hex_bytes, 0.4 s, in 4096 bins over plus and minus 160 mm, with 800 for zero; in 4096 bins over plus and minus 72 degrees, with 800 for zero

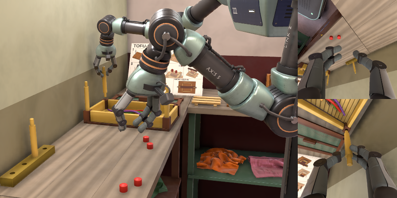R -202 297 1592, -12 93 34, -96 -2 -29, 8, tips 0 -12 145, 12 13 146, -12 12 146. L -40 261 763, -32 92 23, -80 -12 -59, 28, tips 0 23 145, 12 -22 147, -12 -22 146. Base. Camera 1278, 0 26 97, 100 0 0

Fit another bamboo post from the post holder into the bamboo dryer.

82A7F5871800800800FFF8008008008008008008008008008017FC7FD800800800C73800800800800800800800800800800800800
